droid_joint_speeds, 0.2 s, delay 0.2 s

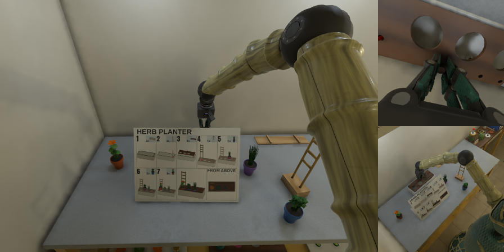R joints 123 5 21 76 -32 -43 28, 938 -96 124, 18 0 -98, -1 100 0, 14. Torso joints 673. Base. Head -1 34. Camera 139 -2 679, 83 -1 -56, -2 -100 0

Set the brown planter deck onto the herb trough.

[-0.02, 0.00, 0.00, -0.01, 0.01, -0.01, -0.01, 1.00, 0.000, 0.000, 0.000, 0.00, 0.00, 0.00]
